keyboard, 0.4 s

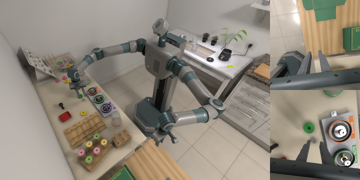R -488 985 863, 0 100 0, 96 -1 28, 36. L 156 872 371, 0 100 0, -77 0 -64, 27. Base. Camera 1048, 0 72 69, 100 0 0

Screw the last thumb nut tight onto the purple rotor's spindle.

R> a2 f2 s2 q3
